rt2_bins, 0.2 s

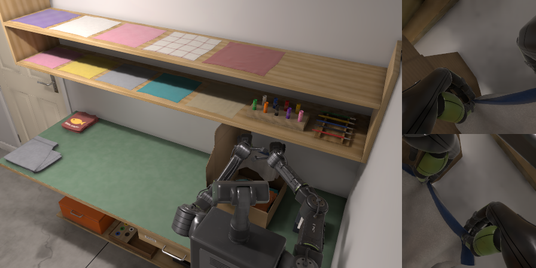R 721 111 268, 52 1 -85, 79 38 49, 0, tips 18 45 122, 21 61 125, 4 57 124, -12 55 122, -27 56 109. L 717 256 273, 53 9 -84, -78 -35 -53, 1, tips 14 -43 122, 21 -58 124, 4 -59 124, -13 -55 121, -28 -57 109. Base. Camera -667 -257 1384, 70 41 -58, 51 -86 0

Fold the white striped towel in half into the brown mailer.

0 130 128 119 128 128 128 255 128 128 128 128 128 128 128 128 128 128 128 128 128 128 128 130 128 118 128 128 128 255 128 128 128 128 128 128 128 128 128 128 128 128 128 128 128 128 128 128
